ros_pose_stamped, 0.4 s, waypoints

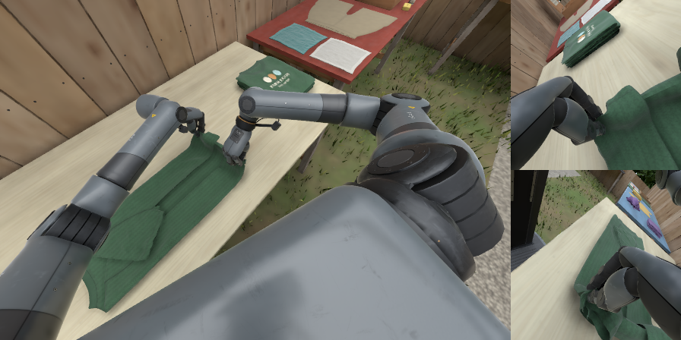R 441 -159 884, 0 -1 -100, -34 94 -1, 0, tips 14 38 123, 24 51 125, 6 53 125, -13 47 121. L 644 -83 884, 1 0 -100, -50 87 0, 2, tips 16 -34 124, 24 -51 125, 6 -53 125, -13 -48 121. Base. Camera 108 -33 1451, 42 -24 -87, -50 -87 0
right_pose: {position: {x: 0.4413, y: -0.1587, z: 0.8844}, orientation: {x: -0.172, y: 0.985, z: -0.004, w: 0.002}}
right_gripper: {position: 0.0000}
right_thumb: {thumb_x: 0.0143, thumb_y: 0.0378, thumb_z: 0.1234}
right_index: {index_x: 0.0238, index_y: 0.0515, index_z: 0.1252}
right_middle: {middle_x: 0.0056, middle_y: 0.0528, middle_z: 0.1250}
right_ring: {ring_x: -0.0126, ring_y: 0.0474, ring_z: 0.1212}
left_pose: {position: {x: 0.6444, y: -0.0834, z: 0.8840}, orientation: {x: -0.259, y: 0.966, z: 0.001, w: 0.003}}
left_gripper: {position: 0.0016}
left_thumb: {thumb_x: 0.0156, thumb_y: -0.0339, thumb_z: 0.1237}
left_index: {index_x: 0.0238, index_y: -0.0511, index_z: 0.1251}
left_middle: {middle_x: 0.0056, middle_y: -0.0529, middle_z: 0.1252}
left_ring: {ring_x: -0.0126, ring_y: -0.0475, ring_z: 0.1209}
base: {forward: 0.0000, left: 0.0000, turn_left: 0.000}

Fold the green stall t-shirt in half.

right_pose: {position: {x: 0.4296, y: -0.1281, z: 0.9224}, orientation: {x: -0.173, y: 0.985, z: -0.004, w: 0.002}}
right_thumb: {thumb_x: 0.0213, thumb_y: 0.0715, thumb_z: 0.1064}
right_index: {index_x: 0.0218, index_y: 0.0303, index_z: 0.1152}
right_middle: {middle_x: 0.0056, middle_y: 0.0418, middle_z: 0.1197}
right_ring: {ring_x: -0.0131, ring_y: 0.0472, ring_z: 0.1212}
left_pose: {position: {x: 0.6347, y: -0.0547, z: 0.9236}, orientation: {x: -0.249, y: 0.968, z: 0.003, w: 0.007}}
left_gripper: {position: 0.0000}
left_thumb: {thumb_x: 0.0216, thumb_y: -0.0692, thumb_z: 0.1069}
left_index: {index_x: 0.0218, index_y: -0.0302, index_z: 0.1149}
left_middle: {middle_x: 0.0056, middle_y: -0.0407, middle_z: 0.1189}
left_ring: {ring_x: -0.0121, ring_y: -0.0475, ring_z: 0.1209}
